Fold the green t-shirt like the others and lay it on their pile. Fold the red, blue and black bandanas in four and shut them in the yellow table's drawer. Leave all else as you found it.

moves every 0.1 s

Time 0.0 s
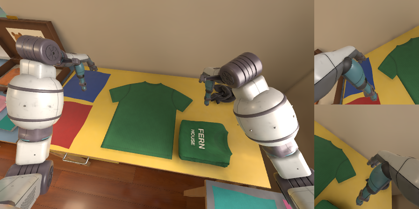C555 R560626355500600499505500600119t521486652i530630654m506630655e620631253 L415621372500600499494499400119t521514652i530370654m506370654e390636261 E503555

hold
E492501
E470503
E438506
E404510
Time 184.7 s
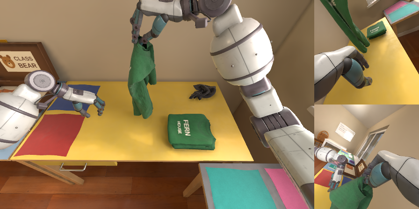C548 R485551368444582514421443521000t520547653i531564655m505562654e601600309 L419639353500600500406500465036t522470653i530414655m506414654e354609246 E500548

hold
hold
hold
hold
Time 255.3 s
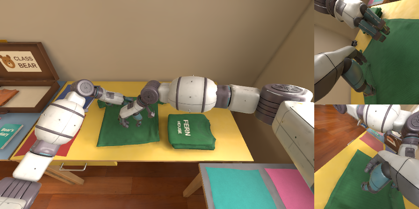C548 R466658348500600500400500500039t521528653i530588654m506588654e599582319 L446659385503588546400504499100t521502653i530382655m505382654e386633261 E500548

R484527498e484515500 L512525502
R492532499e489517498 L507528502
R498528500e495514496 L502523502501500500500
R500518501 L501515501
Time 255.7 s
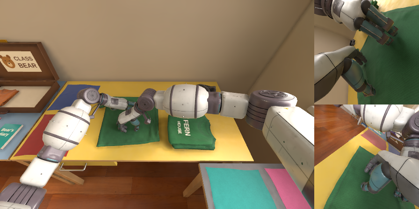C548 R463669348500600499400500500040t521528653i530588654m506589654e593588318 L449668386503587550400504499100t521502653i530382655m505382654e390637258 E500548

R500508500 L500506500
hold
hold
hold
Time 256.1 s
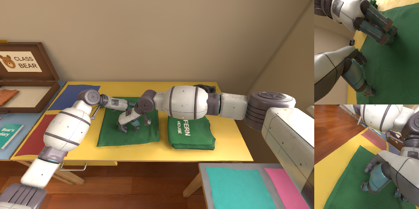C548 R463670348500600500400500500040t521528653i529588654m506588654e593589318 L449669386503587550400504499100t521502653i530382655m505382654e390638257 E500548

L500501510
L500500520
L500500526
L500500525
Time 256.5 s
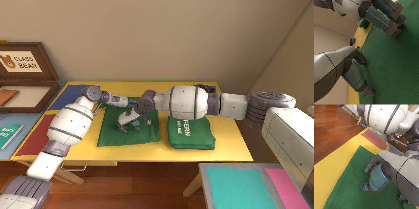C548 R463670348500600500400500500040t521528653i530588654m506588654e593589318 L449670394503587550400504500100t521502653i530382655m505382654e392636263 E500548

Rm501500500 L500500524
Ri501501501 L500499525
L500500525
L499500525
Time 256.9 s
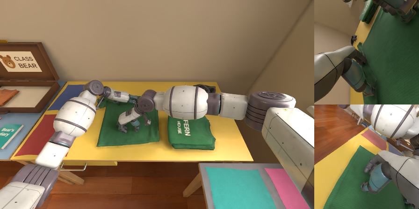C548 R463670348500600500400500500040t521527653i530588655m506588654e593589318 L449669404503587550400504500100t521502653i530382655m505382654e396634272 E500548

L500500525
Ri500502500m499500500 L500500525
Rt500501501 L500501524
L499500524
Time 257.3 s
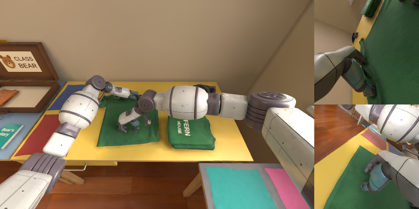C548 R463670348500600500400500500040t521528654i530588655m506588654e593589318 L448670414503587550400504500100t521502653i530382655m505382654e400630280 E500548

L500500525
L500500525
L500500525
Rt500500499 L500499525
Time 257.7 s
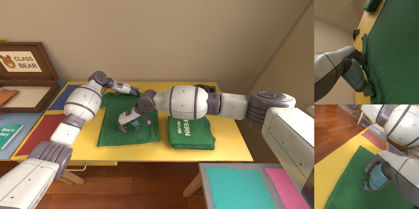C548 R463670348500600500400500500040t521528654i530588655m506588654e593589318 L449669424503587550400504500100t521502653i530382655m505382654e406625289 E500548

L498499525
L498499524500500500500t501500500
L498498524
Rt501500500 L498497524
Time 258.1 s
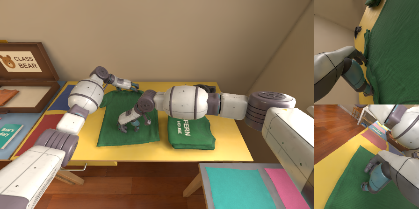C548 R463670348500600500400500500040t521528653i530588655m506588654e593589318 L448669433504587550400504500100t522502653i530382655m505382654e411619299 E500548

L497495524
L498494524
L497491523
Rm501500500 L498489521
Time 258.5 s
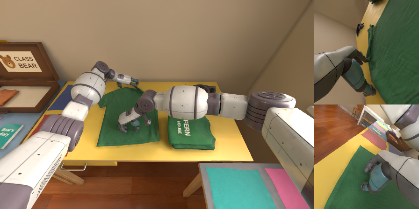C548 R463670348500600500400500500040t521528653i530588655m506588654e593589318 L447666443504587550400504500100t522502653i530382655m505382654e416609308 E500548

L497490516
L498493510
L499498504
Rm500500501
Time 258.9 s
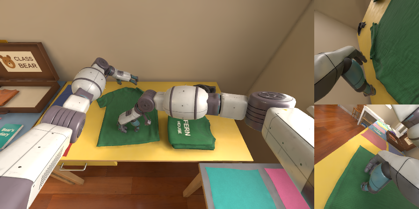C548 R463670348500600500400500500040t521528653i530588655m506588654e593589318 L446663446504587550400504500100t522502653i530382655m505382654e419603313 E500548

L500500501
Rm499500500
Ri499501500
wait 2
R501491500500501500500 L494486494496500500500
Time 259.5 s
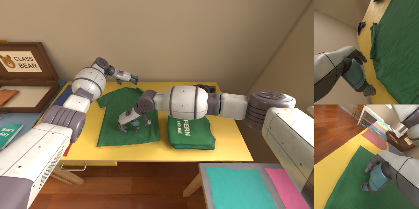C548 R463670348500600500400500500040t522528653i529588654m505588654e593589318 L446663446503587549400504500100t522502653i530382655m505382654e419603313 E500548

R502479501500502500500m500501500 L488473487491500501500
R503468502500503500500i501500500 L486467480487500502500
R505467501500505500500t499500500e510482504 L490475473485501502500
R510470504500509500500e515482501 L494486466485501502500
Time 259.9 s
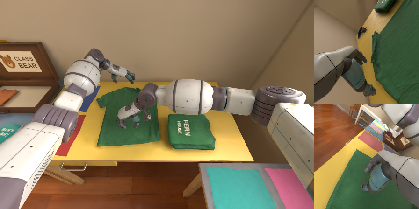C548 R465658349500600500400500505041t522528653i530589655m505589654e597584319 L442652437501594534400502500100t522502653i530382655m505382654e413601313 E500548

R515473509500513500500m500499500 L498495462486500501500
R518477512500514500500 L500499460487500501500
R521481513500513500500 L500500459488500500500
R523485515500512500500 L500500459489501500500
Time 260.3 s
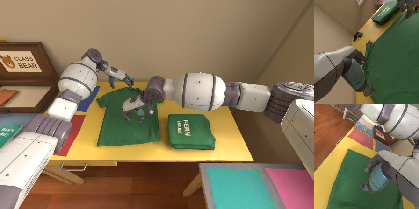C548 R472649354500600500403500524040t521528653i530589655m505588654e604579317 L441651420500598518400500499100t522502653i530382655m505382654e407607306 E500548

R524488515499511500500 L500500461490500500500
R519493513500508500500 L500500469492500500500
R513496508500505500500 L500500479494500500500
L499501489
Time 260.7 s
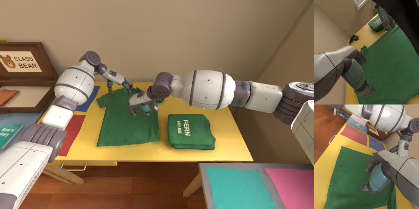C548 R479646358500600500406500534040t521528653i530589655m505588654e610577315 L441652409500600509400500499100t522502653i530382655m505382654e402612300 E500548

R502500502
hold
hold
hold
hold
